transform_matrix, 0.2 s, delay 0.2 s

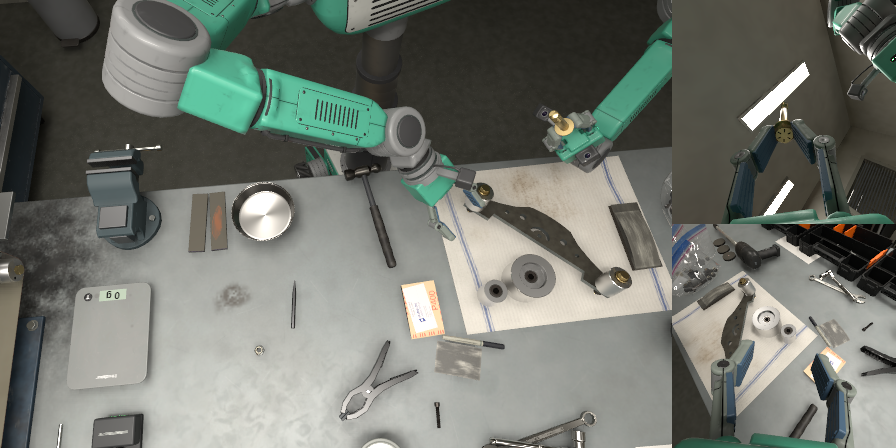R 527 -119 285, 60 42 -68, 37 -90 -23, 65. L 492 44 417, 0 -64 77, 0 -77 -64, 19. Base. Camera 685 -434 1010, -31 14 -94, 41 91 0
right matrix: 0.708 0.366 0.604 0.527 0.111 -0.902 0.416 -0.119 0.698 -0.228 -0.679 0.285; gripper: 0.065
left matrix: -1.000 0.003 -0.003 0.492 0.000 -0.765 -0.644 0.044 -0.004 -0.644 0.765 0.417; gripper: 0.019
base: 0.000 0.000 0.000

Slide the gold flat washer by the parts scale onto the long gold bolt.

right matrix: 0.625 0.527 0.576 0.581 0.318 -0.845 0.429 -0.107 0.713 -0.085 -0.696 0.203
left matrix: -1.000 0.004 -0.005 0.492 0.000 -0.766 -0.642 0.045 -0.006 -0.642 0.766 0.418; gripper: 0.000
